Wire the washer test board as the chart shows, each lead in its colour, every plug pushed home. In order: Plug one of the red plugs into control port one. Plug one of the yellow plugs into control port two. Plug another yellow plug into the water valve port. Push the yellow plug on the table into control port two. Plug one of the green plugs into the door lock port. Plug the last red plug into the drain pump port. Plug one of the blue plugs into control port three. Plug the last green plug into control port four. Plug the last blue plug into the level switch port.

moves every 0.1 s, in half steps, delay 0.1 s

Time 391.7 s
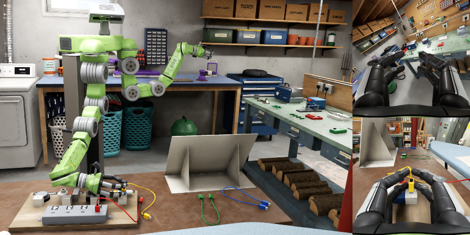C515 R447658553597521510511497401001t519491647i518508647m482513647r482486647e393613616 L556534824576510565553548430029t518523647i518477646m482477646r482523646e467590766

Rt500506500i500494500
Rt500507499i500493499
hold
Rt500509496i500487494m500490497r500510497
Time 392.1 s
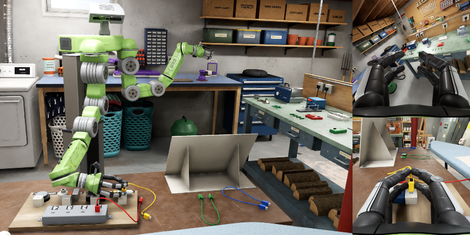C515 R447658553597521510511497401000t519493648i518507649m482514647r482486647e393613616 L556534824576510565553548430029t518523647i518477646m482477646r482523646e467590766

Rt500521488i500469482m500473487r500528487
Rt499531479i500456467m500460474r500540474
Rt499533476i500454461m500458469r500543469
Rt499533477i500456463m500459470
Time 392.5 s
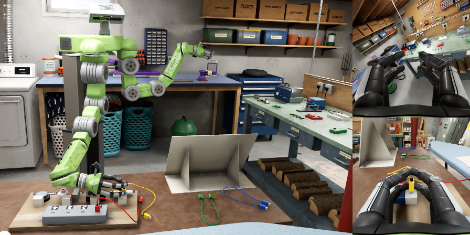C515 R447658553597520510511497401000t519495647i518503648m482510646r482489646e393613616 L556534824576510565553548430029t518523647i518477646m482477646r482523646e467590766

Rt500531478
hold
hold
R496500500502500496500
R494500499501500492500
